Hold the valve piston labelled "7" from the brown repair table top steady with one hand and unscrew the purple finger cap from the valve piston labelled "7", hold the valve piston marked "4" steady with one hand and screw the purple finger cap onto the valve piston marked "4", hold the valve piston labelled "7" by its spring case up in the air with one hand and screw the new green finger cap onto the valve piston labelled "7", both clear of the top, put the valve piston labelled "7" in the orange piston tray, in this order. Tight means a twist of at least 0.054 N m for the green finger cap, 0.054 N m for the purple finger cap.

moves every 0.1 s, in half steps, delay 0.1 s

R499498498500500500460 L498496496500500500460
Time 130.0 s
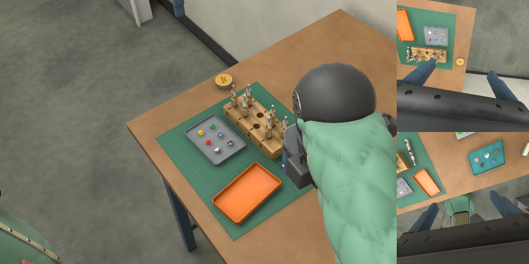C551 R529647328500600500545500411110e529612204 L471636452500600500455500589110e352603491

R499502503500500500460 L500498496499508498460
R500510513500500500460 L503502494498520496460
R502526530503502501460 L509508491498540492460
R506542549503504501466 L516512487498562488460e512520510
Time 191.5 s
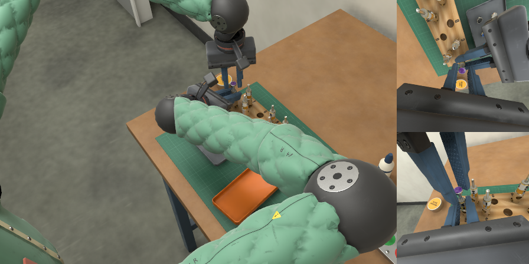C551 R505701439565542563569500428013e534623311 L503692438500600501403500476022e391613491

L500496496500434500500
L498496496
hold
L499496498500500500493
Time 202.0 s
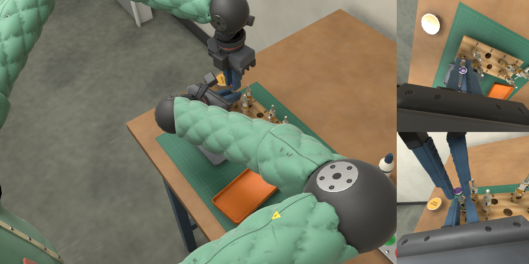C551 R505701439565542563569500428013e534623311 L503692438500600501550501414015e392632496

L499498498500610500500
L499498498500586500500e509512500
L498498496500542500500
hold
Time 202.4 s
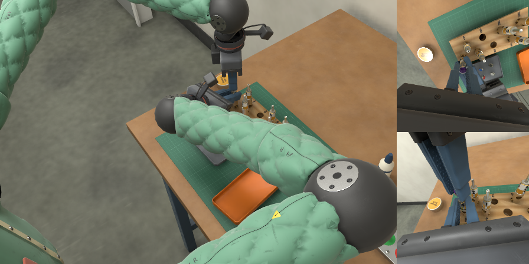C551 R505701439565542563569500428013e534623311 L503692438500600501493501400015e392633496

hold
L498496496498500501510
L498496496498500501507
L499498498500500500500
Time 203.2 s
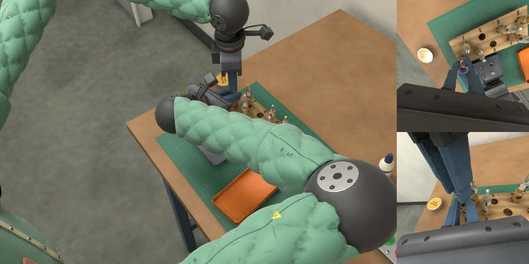C551 R505701439565542563569500428013e534623311 L503692438500600500507500400022e392633496

L499496498502392499500
L499496498502390499500
L498496496500390500500e507492496
L499496498500390500500
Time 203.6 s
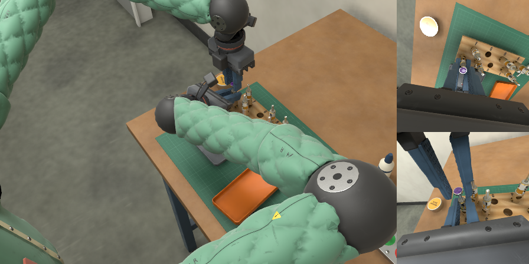C551 R505701439565542563569500428013e534623311 L503692438500600500578500438022e391630496

L499496498500390500500e509490495
L499498498500390500500
L498496496500390500500
L498496496500388500500e509492495
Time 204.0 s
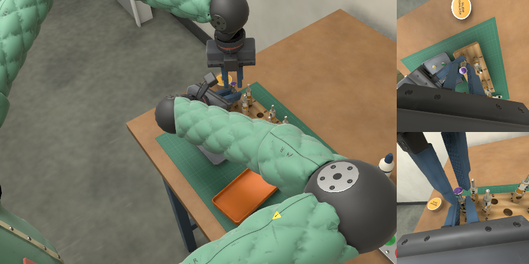C551 R505701439565542563569500428013e534623311 L503692438500600500599500516022e391628495

L501496497502390499500
L501496497502388499500e509488495
L498498496500390500500
L499496498500388500500e507490496
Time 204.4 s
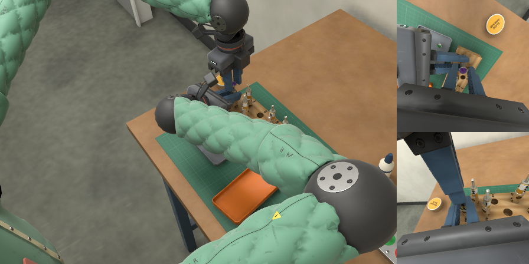C551 R505701439565542563569500428013e534623311 L503692438500600500555500584022e391624494

L499496498500390500500
L498494496500390500500e509490495
L498498496500392500500
L501496497500388500500e509490495
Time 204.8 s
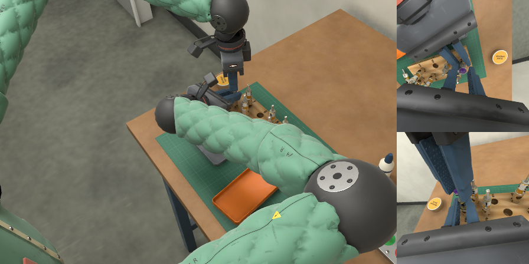C551 R505701439565542563569500428013e534623311 L503692438500600500475500597022e391621494

L501496497500388500500
L498496496502390499500e508486494
L498498496502390499500
L499496498500388500500e508486494
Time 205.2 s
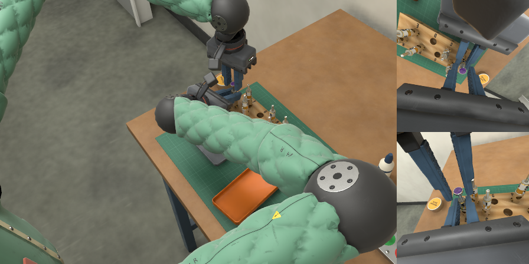C551 R505701439565542563569500428013e534623311 L503692438500600501411499546022e391618492

L499498498500390500500
L499496498502392499500e508486494
L499496498502392499500
L498496496500398500500e510486493
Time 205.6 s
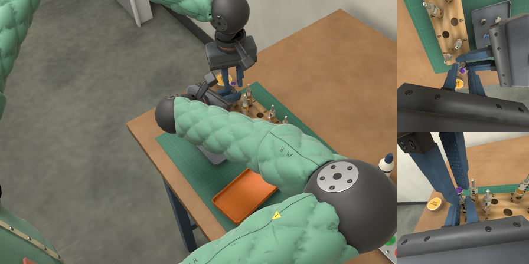C551 R505701439565542563569500428013e534623311 L503692438499600501406500465022e391613491

L498496496500436500500
hold
hold
L501496497500500500493
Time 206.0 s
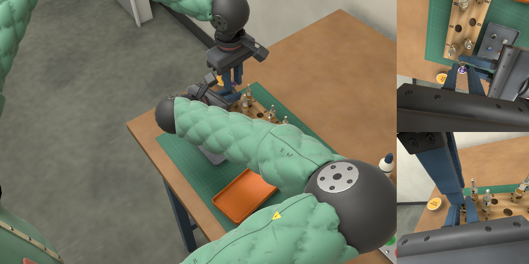C551 R505701439565542563569500428013e534623311 L503692438499600500420500440022e391611490

hold
hold
L498498496502500499494
hold
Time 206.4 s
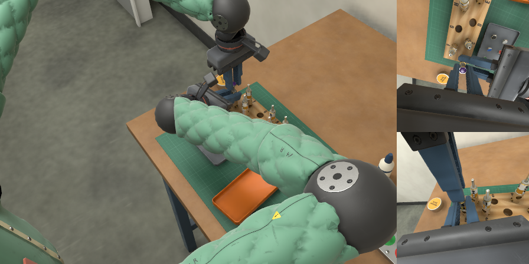C551 R505701439565542563569500428013e534623311 L503692438500600501420500440015e391611490

L498498496500500500494
L499498498500508500500
L499498498500546500500
L498498496500588500500e508524507
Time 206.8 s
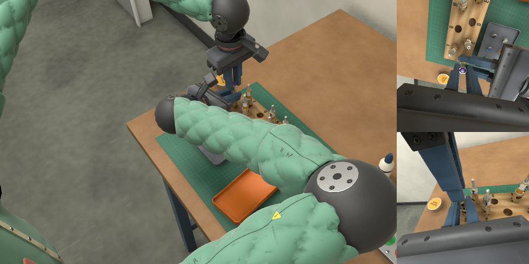C551 R505701439565542563569500428013e534623311 L503692438500600501412500452015e391613491

L498498496500608500500
L498498496498610501500e508524507
L499498498498612501500
L499498498500610500500e509524504
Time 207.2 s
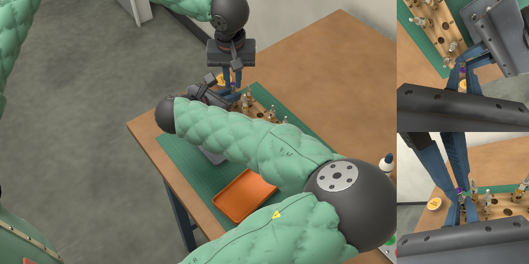C551 R505701439565542563569500428013e534623311 L503692438500600500405500531015e391617492

L498498496500612500500
L498498496500612500500e509524504
L499498498501610502500
L499498498501610502500e511520503
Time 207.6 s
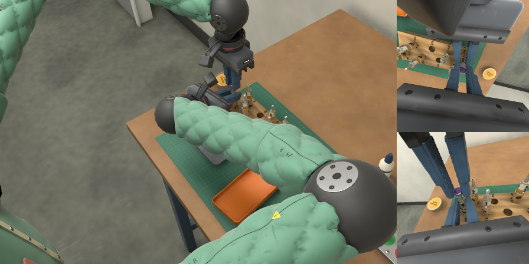C551 R505701439565542563569500428013e534623311 L503692438500600501459499591015e391621493

L498498496500612500500
L498498496500610500500e509522504
L498498496499612503500
L498498496499610503500e508516503
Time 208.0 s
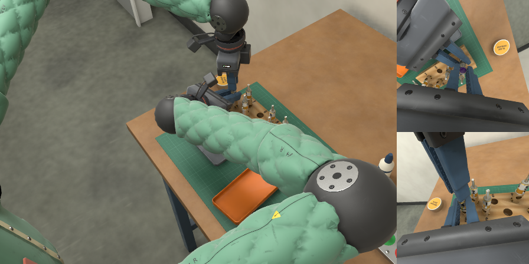C551 R505701439565542563569500428013e534623311 L503692438500600501542500591015e391624494

L498498496500608500500
L498498496500610500500e508520503
L499498498498610501500
L499498498498610501500e508518503
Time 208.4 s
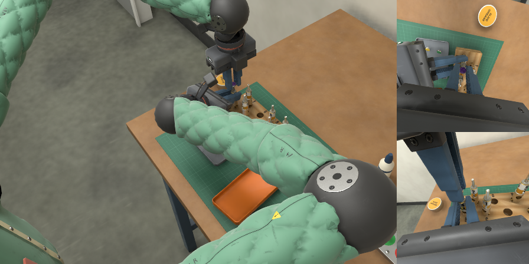C551 R505701439565542563569500428013e534623311 L503692438500600500595500531015e391627495

L498498496500610500500
L498498496500610500500e510518502
L498498496500612500500
L499498498500610500500e507514501
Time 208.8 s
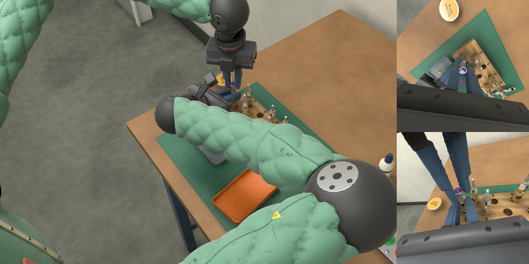C551 R505701439565542563569500428013e534623311 L503692438500600500587500450015e392630496

L498498496500610500500
L498498496500612500500
L498498496501610502500e510516502
L499498498500602500500
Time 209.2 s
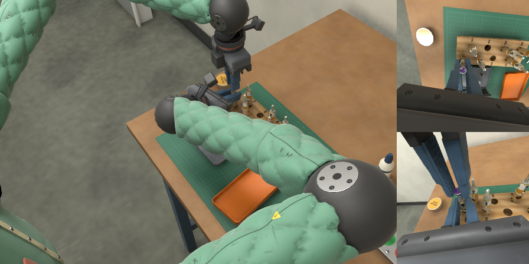C551 R505701439565542563569500428013e534623311 L503692438500600501521501402015e392632496

L498498496500562500500
L498498496500522500500
hold
hold
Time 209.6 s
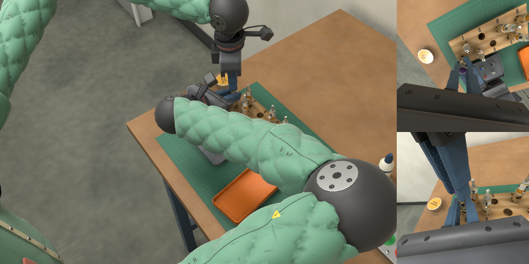C551 R505701439565542563569500428013e534623311 L503692438500600501492501400015e392634496

L498498496500498500510
L498498496500498500507
hold
hold
L499496498500492500500
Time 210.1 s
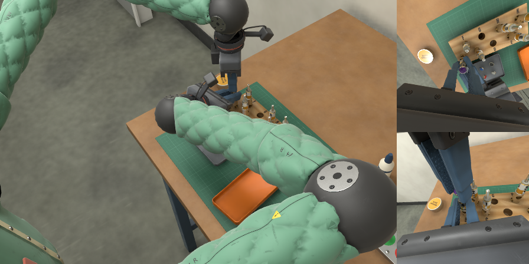C551 R505701439565542563569500428013e534623311 L503692438500600501493501400022e392634496

L499494498500454500500e507494496
L501494497500412500500
L500496496500392500500e512496496
L498498496500390500500e507490496
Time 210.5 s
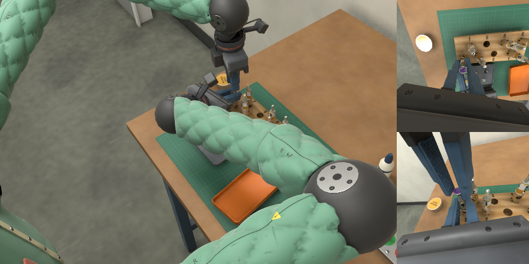C551 R505701439565542563569500428013e534623311 L503692438500600500547500411022e392632496

L499496498500392500500
L499496498502390499500
L499496498502388499500e507490496
L498498496500390500500
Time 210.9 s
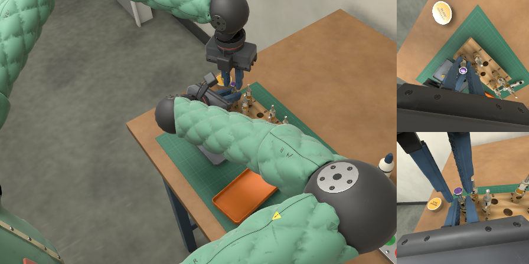C551 R505701439565542563569500428013e534623311 L503692438500600501597500474022e391629495

L500496496500390500500e508494498
L499498498500386500500
L499496498500388500500e507490496
L499498498500388500500
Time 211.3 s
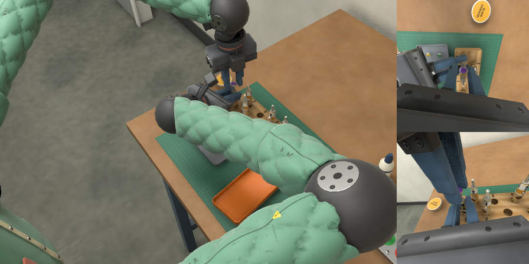C551 R505701439565542563569500428013e534623311 L503692438500600500584500555022e391626495

L499494498502392499500e511492494
L498496496502392499500e508486494
L498496496500390500500
L501496497500390500500e509490495
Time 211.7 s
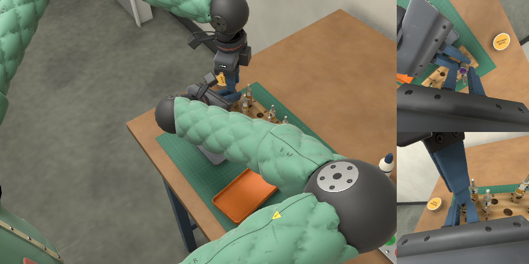C551 R505701439565542563569500428013e534623311 L503692438500600500517500599022e391623494

L499498498500388500500
L498496496500390500500e509490495
L498496496502390499500
L501496497502390499500e509488495
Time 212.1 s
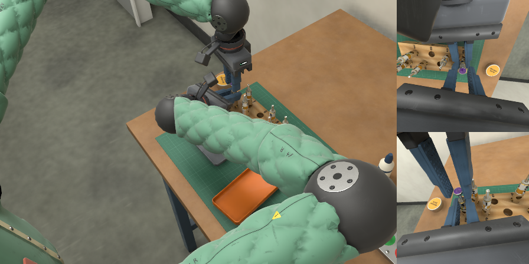C551 R505701439565542563569500428013e534623311 L503692438500600500438499579022e391619493

L499498498500388500500
L499496498500390500500e508488494
L499496498502390499500
L498496496502390499500e508486494
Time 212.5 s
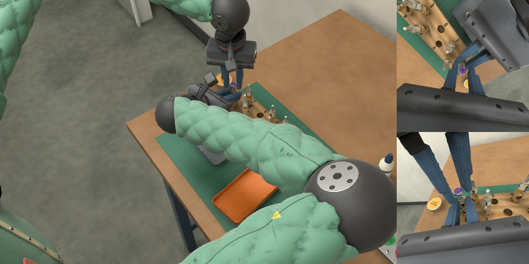C551 R505701439565542563569500428013e534623311 L503692438499600501400499506022e391616492

L498496496499392498500
L501496497499396498500e510486493
L499498498502436499500
L498496496502478499500
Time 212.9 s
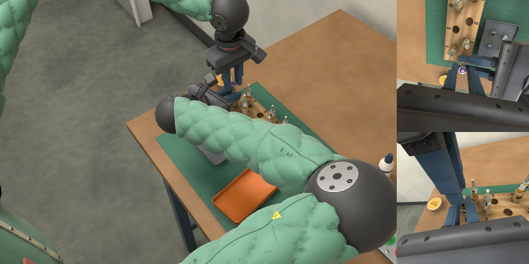C551 R505701439565542563569500428013e534623311 L503692438500600500419500441022e391612490

hold
L499496498500500500493
hold
hold
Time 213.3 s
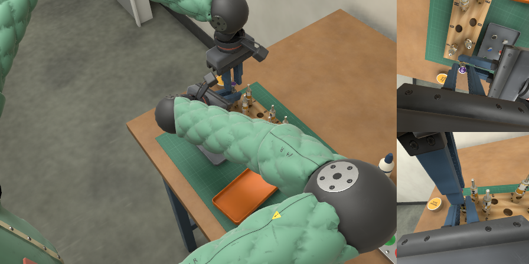C551 R505701439565542563569500428013e534623311 L503692438500600500420500440021e391612491

hold
L500496496500500500494
hold
L498496496500508500494
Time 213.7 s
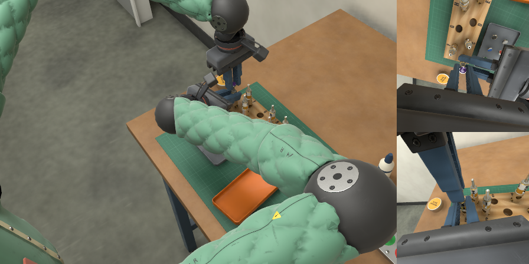C551 R505701439565542563569500428013e534623311 L503692438500600500420500440015e391612491

L498496496500548500500
L498496496500588500500e510524506
L498498496501606502500
L498496496499612503500e512524505
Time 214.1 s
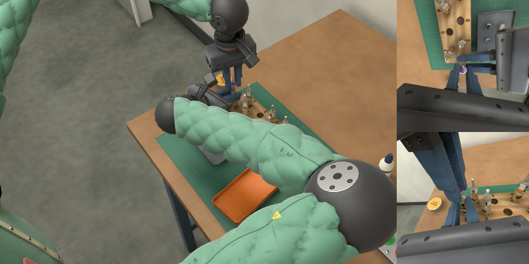C551 R505700439566542563569500428013e534623311 L503692438500600501401500490015e391615492

L498498496498612501500
L498498496498612501500e507524505
L498496496500612500500
L498496496500612500500e509522504
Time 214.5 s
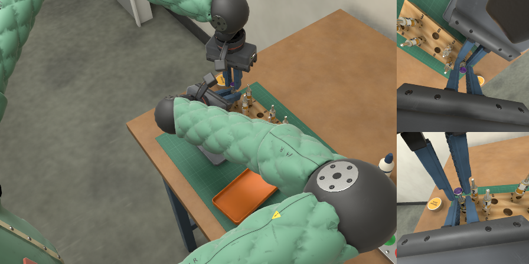C551 R505700439566542563569500428013e534623311 L503692438500600501427500568015e391619493

L498498496499610503500
L498498496499612503500e511520503
L498498496500612500500
L498496496500610500500e509524504
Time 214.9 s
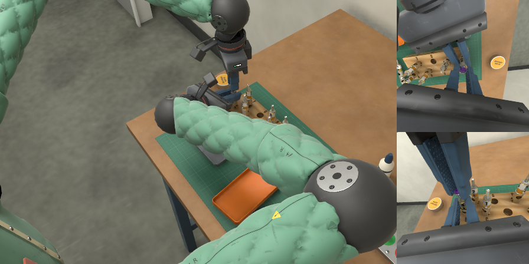C551 R505701439565542563569500428013e534623311 L503692438500600501500499600015e391622494

L498498496500612500500
L499498498500610500500e506518503
L497496499499612503500
L497496499501610502500e510518502
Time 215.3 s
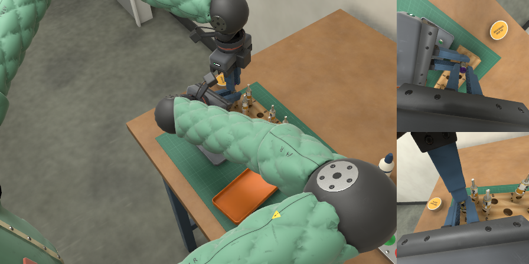C551 R505700439565542563569500428013e534623311 L503692438500600500575500567015e391626495

L499498498500610500500
L498498496500610500500e508518503
L499498498500612500500
L499498498500608500500e510520502
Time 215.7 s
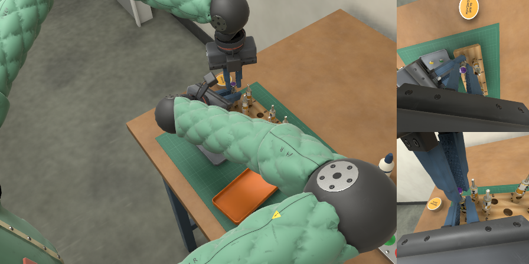C551 R505701439565542563569500428013e534623311 L503692438500600500599500489015e392629495

L499496498500608500500
L499496498500610500500e507514501
L499498498500610500500
L498498496500612500500e507514501
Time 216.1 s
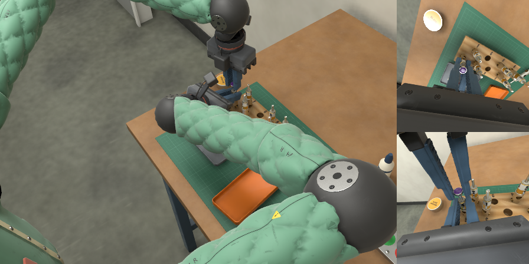C551 R505701439565542563569500428013e534623311 L503692438500600500560500420015e392631496

L498498496500612500500
L499496498500602500500
L499496498500562500500e509512500
L498496496500522500500
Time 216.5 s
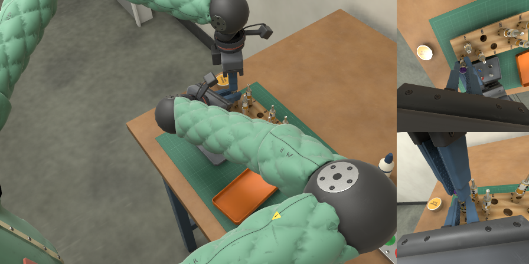C551 R505701439565542563569500428013e534623311 L503692438500600500495500400015e392633496

hold
hold
L501498497500500500510
L499498498500500500507
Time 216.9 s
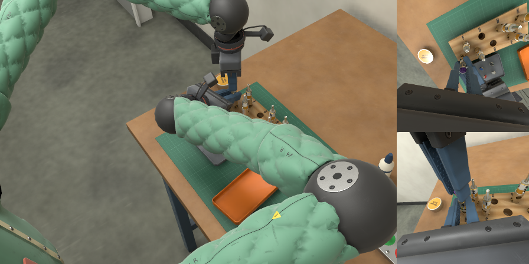C551 R505701439565542563569500428013e534623311 L503692438500600501493501400015e392633496

hold
L498496496
L500496496500492500500
L501496497500454500500
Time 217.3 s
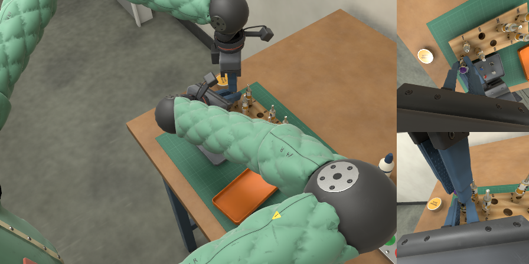C551 R505701439565542563569500428013e534623311 L503692438500600501495501400022e392633496

L499496498500412500500e510498497
L499496498500392500500e505490497
L498496496500388500500
L498496496502390499500e507494496
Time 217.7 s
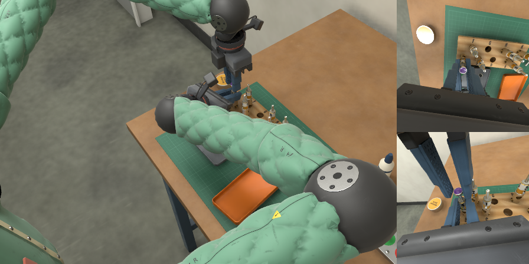C551 R505701439565542563569500428013e534623311 L503692438500600500563500422022e392631496

L499496498502388499500
L499496498500390500500e507492496
L499498498500388500500
L500496496502390499500e510494497
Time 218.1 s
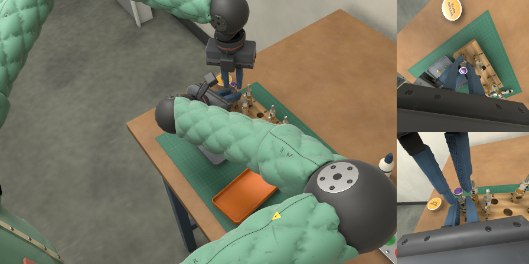C551 R505701439565542563569500428013e534623311 L503692438500600500600500494022e391629495

L498498496500388500500e509490495
L499496498500392500500
L499496498500390500500e507494496
L499496498502388499500
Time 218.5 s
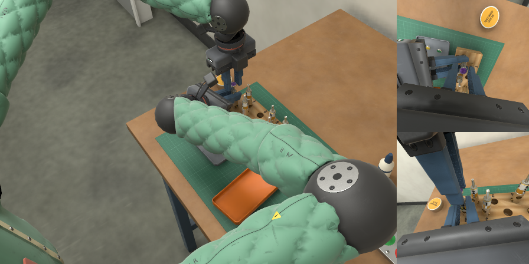C551 R505701439565542563569500428013e534623311 L503692438500600500570500571022e391626495

L499496498502392499500e509490495
L500496496500390500500
L500496496500390500500e509490495
L499498498500390500500
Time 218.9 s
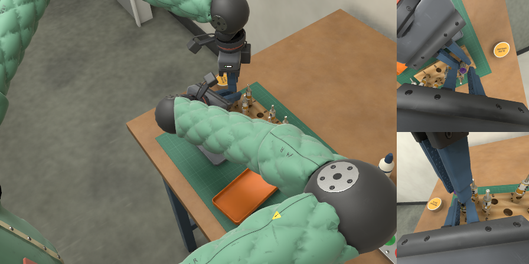C551 R505701439565542563569500428013e534623311 L503692438500600500495500600022e391622494

L499496498500390500500e507490496
L498496496502390499500
L498496496502388499500e508484494
L499498498500388500500
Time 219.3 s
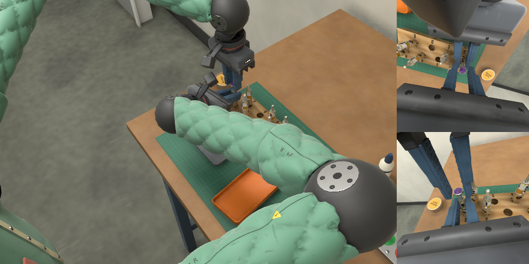C551 R505701439565542563569500428013e534623311 L503692438500600501423499563022e391619493

L501494497500390500500e508486494
L499496498502388499500
L498496496502390499500e508486494
L498498496499392498500
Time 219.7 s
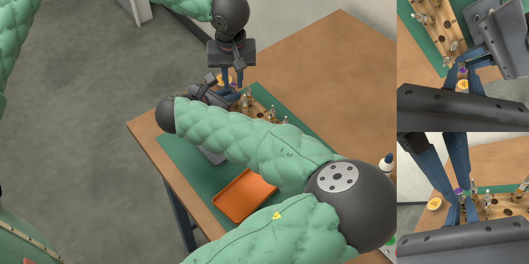C551 R505701439565542563569500428013e534623311 L503692438499600500401499485022e391615491

L499496498499398498500e508488494
L499496498502436499500
L500494496502478499500
hold
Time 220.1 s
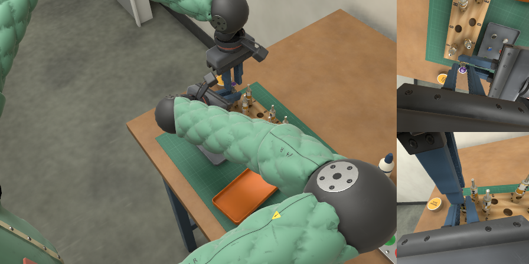C551 R505701439565542563569500428013e534623311 L503692438500600501420500440022e391612490

L499498498500500500493
hold
L499498498500500500493
hold
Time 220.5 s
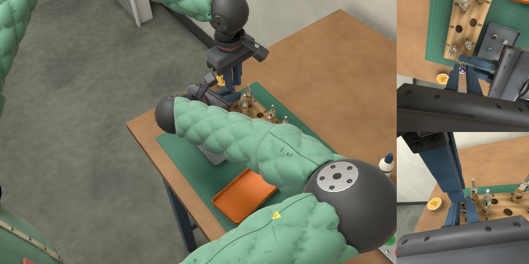C551 R505701439565542563569500428013e534623311 L503692438500600500420500440015e391612491

L498498496501508502500
L498498496501548502494
L498498496500588500504e508524507
L499498498498606501500
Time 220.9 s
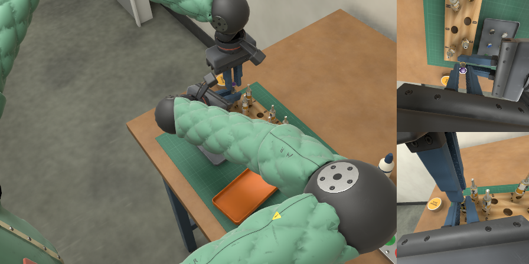C551 R505701439565542563569500428013e534623311 L503692438500600501404500471015e391614491

L499498498498610501500e510526506
L498498496500610500500
L498498496500610500500e509524504
L498498496501610502500
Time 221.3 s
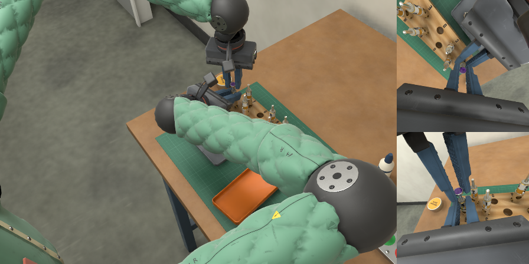C551 R505701439566542563569500428013e534623311 L503692438500600500414500550015e391618493

L499498498501612502500e510526506
L499498498498610501500e509522504
L498498496498610501500
L498498496500610500500e511522503
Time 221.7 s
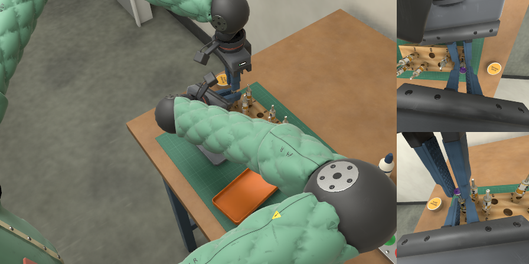C551 R505701439565542563569500428013e534623311 L503692438500600500480500598015e391622494

L498498496500608500500
L498498496500610500500e510518502
L498498496500610500500
L499498498501612502500e508518503
